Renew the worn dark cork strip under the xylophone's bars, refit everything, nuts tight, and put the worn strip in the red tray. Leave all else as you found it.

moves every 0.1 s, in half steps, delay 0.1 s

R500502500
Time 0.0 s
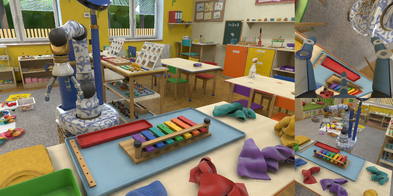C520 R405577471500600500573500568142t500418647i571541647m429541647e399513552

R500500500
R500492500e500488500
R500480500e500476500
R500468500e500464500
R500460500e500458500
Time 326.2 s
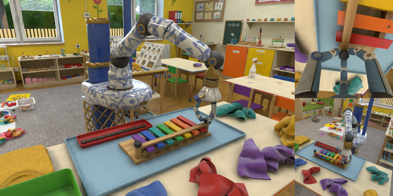C520 R562596451500600500478500598025t500480646i518510646m482511646e496502486

R500500500500566500500
R500500500500596500500t500504499m505496498
R500502500500608500500
R499502502500610500500t500505499i494498498m506495498
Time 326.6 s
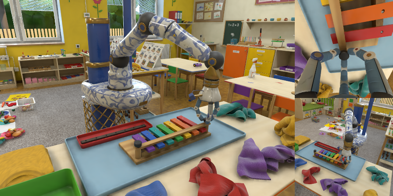C520 R562596451500600500529500596024t500480646i518509646m483511646e499501490

R499502502500608500500t500505498i493498497
R500502500499608502500m506495497
R500502500499608502500
R502500501500608500500
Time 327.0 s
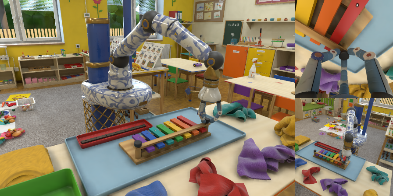C520 R562596451499600500589500545024t500481646i518509646m483511646e503500494

R500500500500608500500
R500502500500608500500
R500502500498608499500
R500500500498608499500
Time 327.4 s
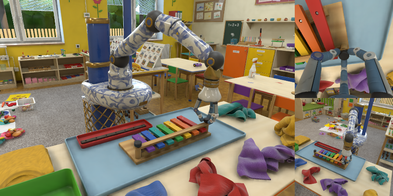C520 R562596451500600501595500467024t500480646i518509646m483510646e507499498

R500500500500606500500
R501502498500606500500
R501502498500608500500
R500500500500610500500
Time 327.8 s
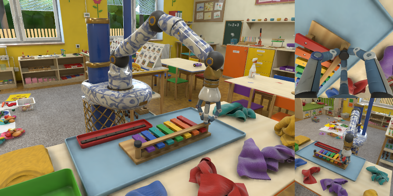C520 R562596451500600500543500410024t500480646i518509646m483510646e510500502

R500500500500608500500
R500500500497608501500
R501500498497608501500
R501500498498608499500
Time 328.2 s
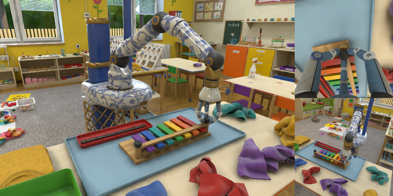C520 R562596451500600500465500406024t500480646i518509646m483510646e514501507

R500500500500608500500
R500502500500608500500
R500502500498608499500
R498500499498608499500i494498498m506494497
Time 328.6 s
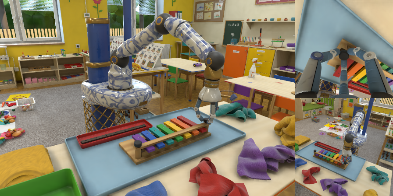C520 R562596451500600501408500460024t500481646i517509646m482511646e518502510

R498500499500608500500
R499500502500608500500
R499500502500608500500
R500500500500584500500
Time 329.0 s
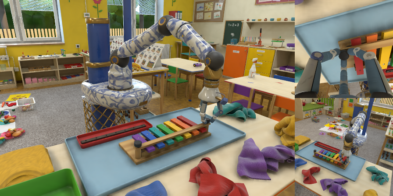C520 R562596451500600500407500538024t500480646i518510646m482510646e521504514

R500502500499542502500
hold
hold
hold
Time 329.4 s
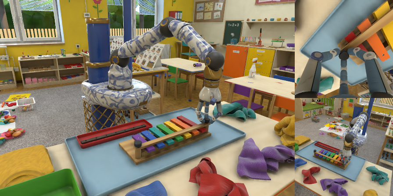C520 R562597451500600500422500563024t500480646i517510646m482510646e523506515

R500500500500498500500t500503499i497499499m503497499
R500500500500492500500t500501500i500500501m501500500
R499500502500474500500t500499500i501500500m499500500
R499502502500452500500t500498500i502501500m499501500
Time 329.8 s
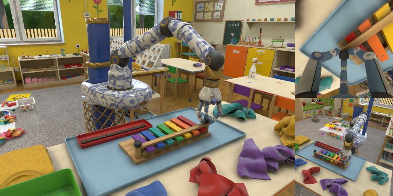C520 R562596451500600500417500555026t500480647i518511647m481510647e522505515

R498502499500424500500t500498499i502501499m498501499
R500502500502402501500t500497500i502501500m497502500e487490486
R500502500502392501500t500498500i502501500
R500502500501388498500t500498500
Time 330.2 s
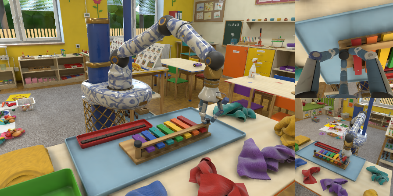C520 R562596451499600500400499493031t500477646i520512646m479512646e520503512

R500502500501388498500
R500502500500388500500t500499500
R500502500500388500500
R497502501502390501500
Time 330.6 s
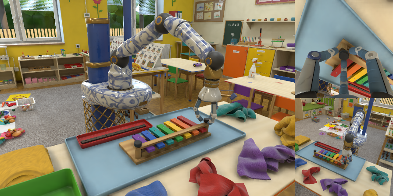C520 R562596451500600500439500421033t500475646i521512647m479512647e515501508

R498502499502390501500
R500502500500388500500
R500500500500388500500
R499500502500388500500
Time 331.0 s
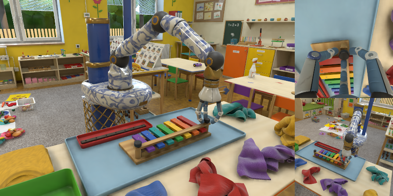C520 R562596451500600500516500401033t500475646i521512647m479512647e511499504

R500502500502388501500
R500504500502388501500
R498504499502388501500
R497502501500390500500
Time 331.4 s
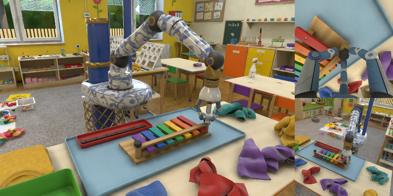C520 R562596451499600500584501445033t500475646i521512647m479512647e507499499

R500500500501390498500
R500502500502388501500
R498502499502390501500
R500502500500390500500
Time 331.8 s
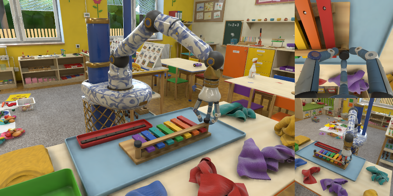C520 R562596451499600501597500524033t500475646i521512647m479512647e503500494

R500502500501390498500
R500502500500388500500
R500502500500390500500
R500502500500388500500
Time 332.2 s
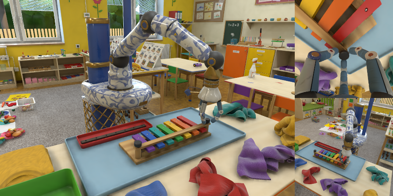C520 R562596451500600500548500588033t500475646i521512647m479512647e499501490

R500502500500388500500
R500502500500396500500
R500502500501434498500
R500502500500476500500
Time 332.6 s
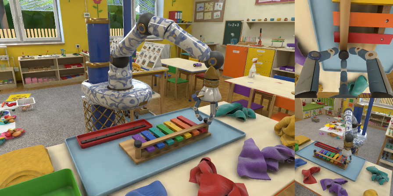C520 R562596451500600500481500598033t500475646i521512647m479512647e496502486

R500502500500496500500
hold
hold
Rt500502500i498499500m503499500
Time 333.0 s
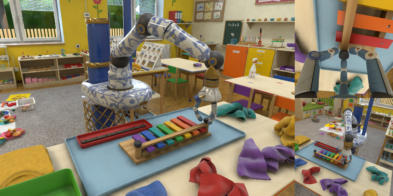C520 R562596451500600500479500598033t500475646i521512647m479512647e496503486

Rt500504500i496498500m504498500
Rt500504500i496498500m505497500
Rt500504500i496498500m504497500
Rt500501500i499499499m502499499
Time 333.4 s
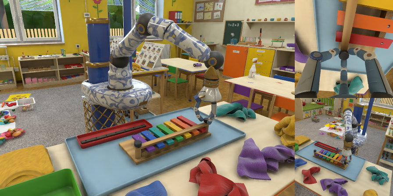C520 R562596451500600500479500598026t500479647i518510647m482510647e496503486

Rt500503498i495497497m505497497
R500502500500508500500t500504498i494497497m506496497
R500502500500544500500t500505498i493496497m507496497
R500502500500584500500t500504499i494497498
R499502502500604500500t500503499m506496498
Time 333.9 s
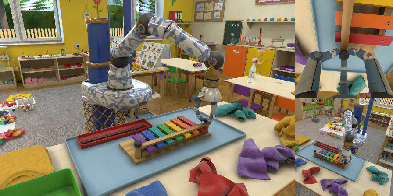C520 R562596451500600500501500600024t500480646i517509646m483510646e498502488

R500502500500608500500t500504499
R500502500500608500500t500505498i493497497m507495497
R500502500499606502500
R502502501499606502500m506495497
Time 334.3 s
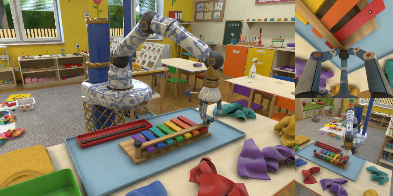C520 R562596451500600500573500569024t500480646i518509646m483510647e501500492

R502502501500606500500
R500502500500608500500
R500502500500608500500
R500502500500608500500
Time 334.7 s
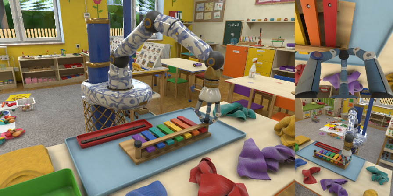C520 R562596451500600500600500497024t500480646i518509646m483510647e505500496

R500502500500608500500i492498497m506495497
R503502499500606500500
R501502498498608499500
R500502500498606499500
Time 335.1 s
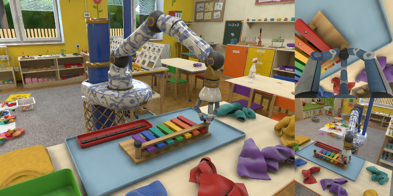C520 R562596451500600501567501426024t500479646i517509646m483509647e509500501

R500502500500608500500i493499498
R501502498500608500500
R501502498500608500500
R498502499500608500500
